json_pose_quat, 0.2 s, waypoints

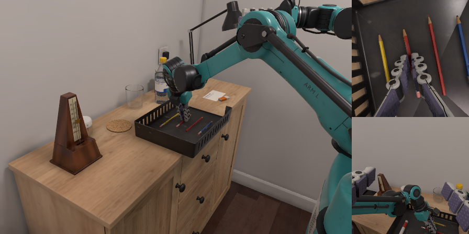R 468 -229 444, 92 39 -7, 36 -89 -29, 116. L 645 -252 27, 0 -41 -91, -100 0 0, 6. Camera 174 667 562, 43 -77 -46, -86 -51 6
{"right": {"position": [0.468, -0.229, 0.444], "rotation": [0.235, -0.731, -0.038, -0.640], "gripper": 0.116}, "left": {"position": [0.645, -0.252, 0.027], "rotation": [0.151, 0.691, -0.691, 0.149], "gripper": 0.006}}

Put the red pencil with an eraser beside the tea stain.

{"right": {"rotation": [0.234, -0.731, -0.038, -0.640]}, "left": {"position": [0.645, -0.252, 0.026], "gripper": 0.000}}
